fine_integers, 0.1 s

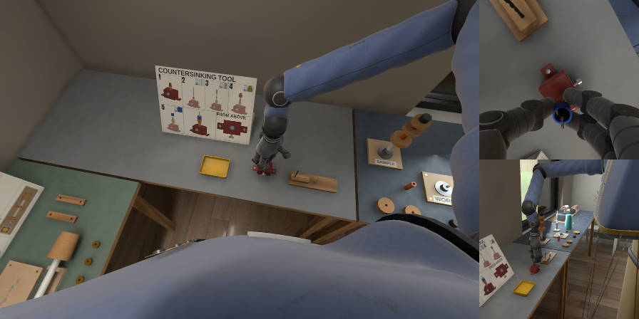R 533 -150 86, 0 0 -100, -60 80 0, 8, tips 0 -16 176, 15 14 178, -15 13 177. Camera 121 -11 916, 46 -3 -89, -7 -100 0
53332,-14975,8624,9938,-29782,36,751,0,-1622,17580,1517,1432,17776,-1517,1327,17737

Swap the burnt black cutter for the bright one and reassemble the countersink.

53330,-14893,8690,14020,-28098,-13,0,0,-676,17229,1517,674,17526,-1517,666,17484
